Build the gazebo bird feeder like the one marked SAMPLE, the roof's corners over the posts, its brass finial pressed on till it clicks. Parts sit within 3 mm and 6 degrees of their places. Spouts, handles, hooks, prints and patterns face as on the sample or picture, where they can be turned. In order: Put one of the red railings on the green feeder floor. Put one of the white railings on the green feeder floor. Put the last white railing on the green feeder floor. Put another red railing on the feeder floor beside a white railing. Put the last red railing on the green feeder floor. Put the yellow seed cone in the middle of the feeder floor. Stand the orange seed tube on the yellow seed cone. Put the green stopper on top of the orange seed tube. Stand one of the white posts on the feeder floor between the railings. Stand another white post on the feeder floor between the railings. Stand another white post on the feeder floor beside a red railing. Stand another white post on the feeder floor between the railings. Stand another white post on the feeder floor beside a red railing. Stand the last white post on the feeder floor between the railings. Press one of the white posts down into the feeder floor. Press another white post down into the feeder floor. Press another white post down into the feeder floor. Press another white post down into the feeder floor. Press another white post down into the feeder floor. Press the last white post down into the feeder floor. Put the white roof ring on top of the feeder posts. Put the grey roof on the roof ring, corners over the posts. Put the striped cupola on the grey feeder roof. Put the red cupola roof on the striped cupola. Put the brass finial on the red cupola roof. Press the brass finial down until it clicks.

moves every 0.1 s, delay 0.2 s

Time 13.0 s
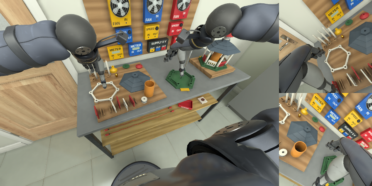C550 R539569350500600500460500592096t515488623i521606624m504606625r487607622l472604602e617516285 L460570334500600500540500408096t515512623i521394624m504394625r487393622l472396602e397530277

hold
R500497500 L500497500
R500491500e500491500 L500491500e500491500
R500483500e500482500 L500483500e500482500
R500476499e500478500 L500476499e500477500
R500474499e500478499 L500474499e500477500
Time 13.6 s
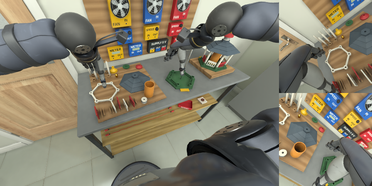C550 R539568350500600500460500592096t515488623i521606624m504606625r487607622l472604602e617517284 L460569334500600500540500408096t515512623i521394624m504394625r487393622l472396602e397531276

R500477500e500478499 L500477500e500478500
R500479500e500479500 L500480500e500479500
R500479500e500479500 L500480500e500479500
R500482500e500480501 L500482500e500481500
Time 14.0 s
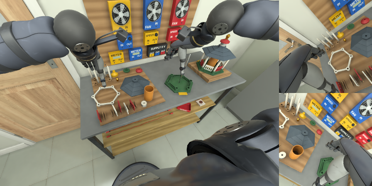C550 R539567350500600500460500592096t515488623i521606624m504606625r487607622l472604602e617515284 L460568334500600500540500408096t515512623i521394624m504394625r487393622l472396602e397529277

R500489500e500485501 L500489499e499486500
hold
hold
hold
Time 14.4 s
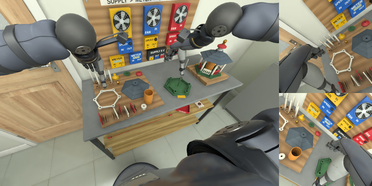C550 R539569350500600500460500592096t515488623i521606624m504606625r487607622l472604602e617516285 L460570334499600500540500408096t515512623i521394624m504394625r487393622l472396602e397530277

hold
hold
B504500504
B516500516
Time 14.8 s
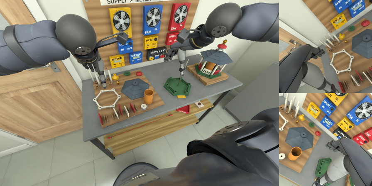C550 R539569350500600500460500592096t515488623i521606624m504606625r487607622l472604602e617516284 L460570334500600500540500408096t515512623i521394624m504394625r487393622l472396602e397530277

B530501530
R495503505 L495502505 B537501537
B533501532
L498501501 B519500518
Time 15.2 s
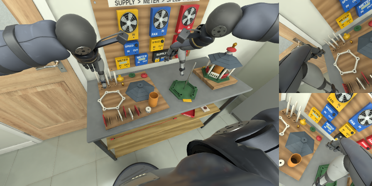C549 R539568350499600500460499592096t515488623i521606624m504606625r487607622l472604602e618516282 L460569334499600501540501408096t515512623i521394624m504394625r487393622l472396602e397530278

R504496494 L504497494
hold
hold
hold
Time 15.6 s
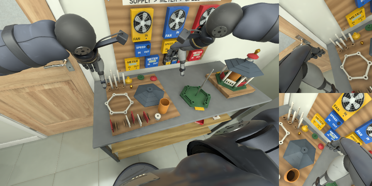C550 R540569348501600499460501592096t515488623i521606624m504606625r487607622l472604602e620516280 L461571332500600499540499408096t515512623i521394624m504394625r487393622l472396602e399530273

hold
hold
hold
hold
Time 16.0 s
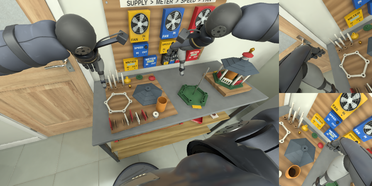C550 R539569350500600500460500592096t515488623i521606624m504606625r487607622l472604602e618516284 L460570334500600500540500408096t515512623i521394624m504394625r487393622l472396602e397530277

hold
hold
Rm500497500
Ri498500500m500480498r500487501l500497502
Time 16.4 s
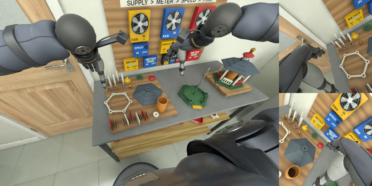C550 R539568350500600500460500592096t515488623i521606624m504606625r487607622l472604602e617516285 L460569334499600500540500408096t515512623i521394624m504394625r487393622l472396602e396530277

Ri496500500m500453483r500460494l502476507
Ri495500500m502445459r502440468l506444494
Rm503463455r503451451l507441464
Ri498500500m502487469r502478455l504465454
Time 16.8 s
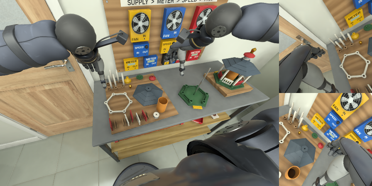C550 R539569350500600500460500592084t515488623i518605624m504568615r487575619l473587609e617516284 L460570334500600500540500408096t515512623i521394624m504394625r487393622l472396602e397530276

Rr501496477l501493469
Rl500501487
Rr500500498
Rr500500498 L495497496
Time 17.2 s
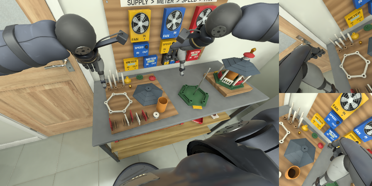C550 R539569350500600500460500592072t515488623i515605624m506544575r490540568l478539564e617516284 L460570334500600500540500408096t515512623i521394624m504394625r487393622l472396602e397530276

L487493491
L474492482
L462493473
L456496469
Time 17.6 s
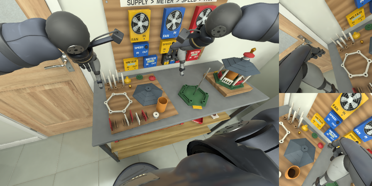C550 R539569350500600500460500592072t515488623i515606624m506544575r490540566l478539560e617516284 L456568331499600500539500408096t515512623i521394624m504394625r487393622l472396602e394530275

L454498468e464505456
L455500468e466506452
L456500468e469509449
L455501468e473512446
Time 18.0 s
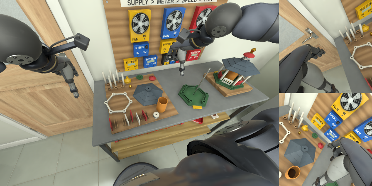C550 R539569350500600500460500592072t515488623i515606624m506544575r490540566l478539560e618516285 L440567320500600500540500408096t515512623i521394624m504394625r487393622l472396602e379532259

L455502469e476515443
L455502469e482513441
L455502468
L455502468
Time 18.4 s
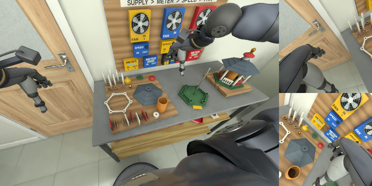C550 R539569350500600500460500592072t515488623i515606624m506544575r490540566l478539560e617516285 L417567305500600500539500408096t515512623i521394624m504394625r487393622l472396602e367537236

L455503468
L456503469
L457505470
L464505475
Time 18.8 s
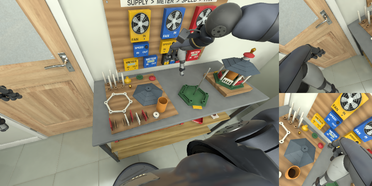C550 R539569350500600500460500592072t515488623i515606624m506544575r490540566l478539560e617516285 L400568293500600500539500408096t515512623i521394624m504394625r487393622l472396602e362543209

L475506482
L487505491
hold
hold
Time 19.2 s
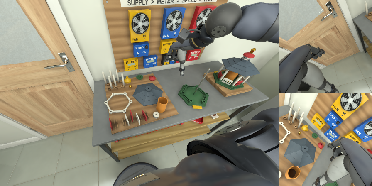C550 R539569350500600500460500592072t515488623i515606624m506544575r490540566l478539560e617516285 L384571282500600500539500408096t515512623i521394624m504394625r487393622l472396602e366548189

hold
hold
R500500500
R502502500499501501500
R505504501499503502500 L500500500
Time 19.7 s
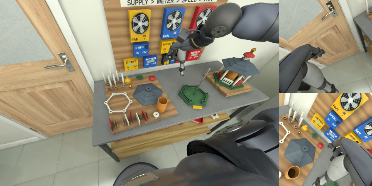C550 R539569350500600500460500592072t515488623i515606624m506544575r490540566l478539560e617516285 L384571282500600500539500408096t515512623i521394624m504394625r487393622l472396602e366549188

R507506501498504503500e506514500
R508508500497505503500e508519501
R508511500496507504500e509523502
R507514499495508505500e509527503
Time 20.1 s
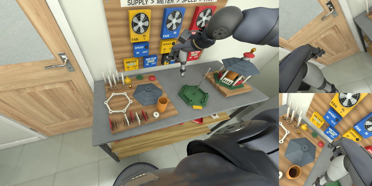C550 R541571350497600497464501593072t515488623i515606624m506544575r490540566l478539560e619519284 L384571282500600500539500408096t515512623i521394624m504394625r487393622l472396602e366549188

R504517498494507506500e508532505
R500520498493507506500e507535508
R495522497493506506500e503538512
R489523496492505505500e499538517
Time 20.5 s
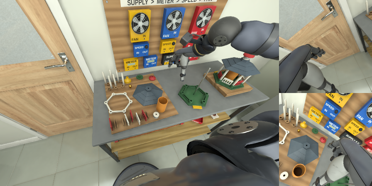C550 R543577349488599490474506596072t515488623i515606624m506544575r490540566l478539560e623531285 L383571282500600500539500408096t515512623i521394624m504394625r487393622l472396602e366549188

R482523495492503504500e494538523
R475522494492502503500e490539527
R469520492493500502500e483538532
R465517491495499500500e478527534
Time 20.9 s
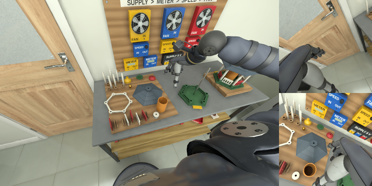C550 R536587347479596480480516597072t515488623i515606624m506544575r490540566l478539560e623547292 L383571282500600500539500408096t515512623i521394624m504394625r487393622l472396602e366549188

R462513490497497497500e473520537
R461509489498496495500e467514539
R462507489500495494500e465508537
R465504489503495493500e462499535
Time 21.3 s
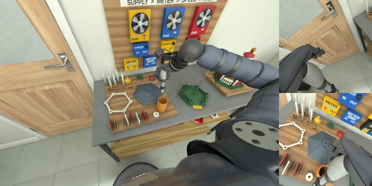C550 R521594343481594473478523595072t515488623i515606624m506544575r490540566l478539560e614559307 L383571282500600500540500408096t515512623i521394624m504394625r487393622l472396602e366549188

R468501489505496491500e463492533
R472498491507496490500e462486530
R476497493509496490500e464482525
R480496495510497490500e465479521 Le500501500
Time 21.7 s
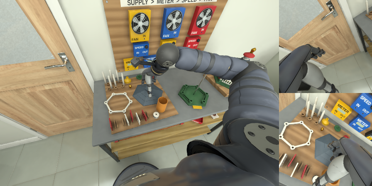C550 R508595339493597475474522594072t515488623i515606624m506544575r490540566l478539560e598560323 L383571282500600500540500408096t515512623i521394624m504394625r487393622l472396602e366549188

R484495496510498491500e468477517 Le500502502
R488494498510498492500e471477512
R491493500510499493500e477479509
R494494500509499494500e480482506
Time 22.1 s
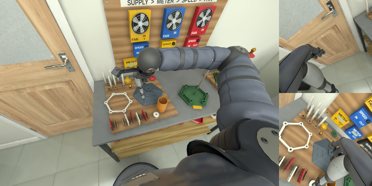C550 R499594337510599491473511595072t515488623i515606624m506544575r490540566l478539560e583551333 L384571282500600500540500408096t515512623i521394624m504394625r487393622l472396602e366549188

R496495500508499495500e484485504
R497496501506500496500e488488503
R498497501503500498500e492492501
R499498501501500499500
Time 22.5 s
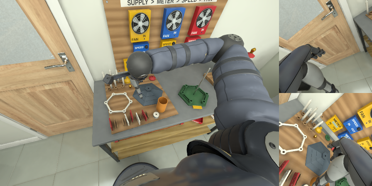C550 R497591338519598504472501596072t515488623i515606624m506544575r490540566l478539560e574543336 L384571282500600500540500408096t515512623i521394624m504394625r487393622l472396602e366549188

hold
hold
R498497496
R494496491t500504501i500496501
R489505484t500512502i500489502e481490503
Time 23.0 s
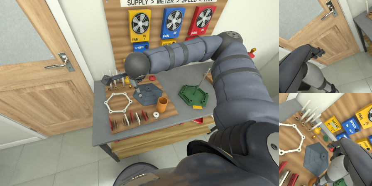C550 R497591338520598506472500596072t515488623i515606624m506544575r490540566l478539560e571541336 L383571282500600500539500408096t515512623i521394624m504394625r487393622l472396602e366549188

R485518479t500511501i500487501e474493505
R485531479t500511500i500494500e470507506
R487541483t500503500i500496500e471520506
R491547489i500499500e478527505
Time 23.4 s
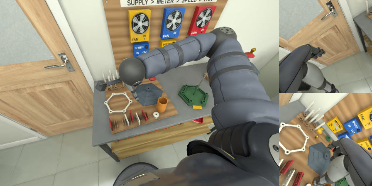C550 R492593332520598506472500596056t515498625i515594626m506544575r490540566l478539560e564538338 L383571282500600500540500408096t515512623i521394624m504394625r487393622l472396602e366549188

R495549493t500504500i500494500m500500498r500501499l500501498e484530503
R498548495t500502500i500498500m500499500r500501500l500500499e488529502 Le499500500
R499545497t500503500i500496500m500500499e492527500
R499535498t499500500i500501500m500500501r500500501e494521499
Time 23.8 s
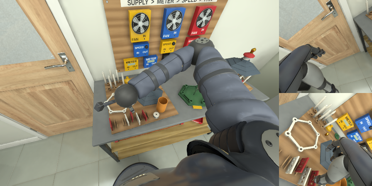C550 R488610327520598506472500596051t515501625i515591625m506544575r490540566l478539560e554549340 L384571282500600500539500408096t515512623i521394624m504394625r487393622l472396602e366549188

R500524500e496512499
R500512500t500499500e498507499
hold
hold
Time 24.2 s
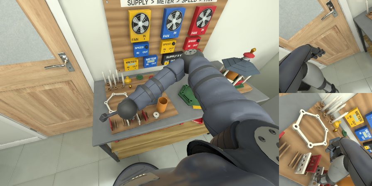C550 R488627326520598505472500596047t515504625i515588625m506544574r490540566l478539559e551558340 L384571282500600500539500408096t515512623i521394624m504394625r487393622l472396602e366549188

hold
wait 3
R500499501
hold
hold
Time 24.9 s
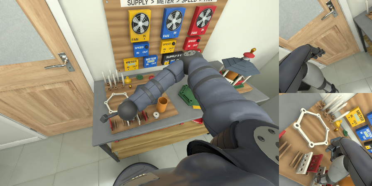C550 R488629326520598506472500596048t515504625i515589625m506544575r490540566l478539559e551559340 L383571282500600500540500408096t515512623i521394624m504394625r487393622l472396602e366549188

hold
R500506499501500500500
R501512499501499500500
R501514499
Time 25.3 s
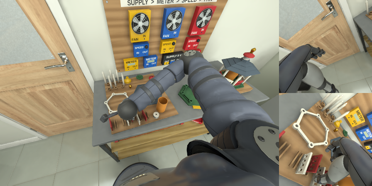C550 R487629326520598506472500596048t515504625i515589625m506544575r490540566l478539559e551558340 L384571282500600500539500408096t515512623i521394624m504394625r487393622l472396602e366549188

R501513499t500502500i500496500
R500509500t500503500i500495500
R500504500t500503500i500495500
R500501500t500503500i500495500
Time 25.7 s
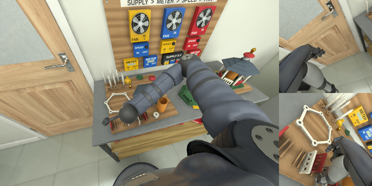C550 R488635326520598507471500596046t515504625i515587625m506544575r490540566l478539559e551562339 L384571282500600500539500408096t515512623i521394624m504394625r487393622l472396602e366549188

Rt500503500i500495500
R500500500t500503500i500495500
Rt500503500i500495500
Rt500499500i500499500
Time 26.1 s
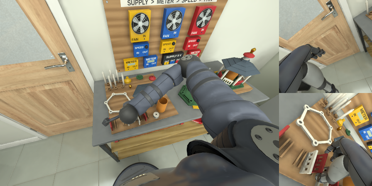C550 R488635326520598507471499596039t515508625i515580625m506544575r490540566l478539559e551563339 L384571282500600500539500408096t515512623i521394624m504394625r487393622l472396602e366549188

Rt500503500i500496500m500500498r500500498l501501499
R500498500i500497500m500500497r500500497l501501498
R500489500t500505500i500496500m500500497r500500497l501500497
R500478500m500500497r500500497l500500498e502485502
R501468500m500500497l500501498e504479502
R503463501r500501498e507477501
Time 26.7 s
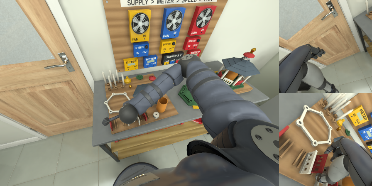C550 R488634326520598507471499596038t515508625i515579626m506544572r490540564l479540557e551562339 L384571282500600500540500408096t515512623i521394624m504394625r487393622l472396602e366549188

R511469510500497500500e523477500
R521478520500493500500
R531484529500490499500
R537487535500488499500
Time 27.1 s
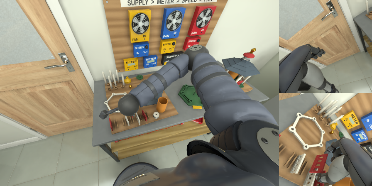C550 R490620328520598507470499595038t515508625i515579626m506544569r490541561l479540555e556552340 L384571282500600500539500408096t515512623i521394624m504394625r487393622l472396602e366549188

R540489537500488499500
R540491537501488499500e566492469
R539492537501488499500
R539493537501487499500
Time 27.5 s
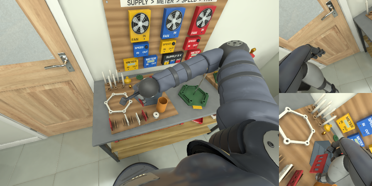C550 R504614342520598510454500589038t515508625i515579626m506544569r490541561l479541555e583547332 L383571282500600500539500408096t515512623i521394624m504394625r487393622l472396602e366549187

R540494537501487499500
R540493538501487500500
R540493538501487500500
R540493537501487499500
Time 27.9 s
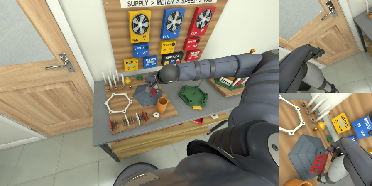C550 R522612358519597515438500579038t515508625i515579626m506544569r490541561l479541555e606547316 L383572282500600500540500408096t515512623i521394624m504394625r487393622l472396602e366549187

R540493536501487499500
R541493535501487499500
R543493534501487499500
R545493531501487499500
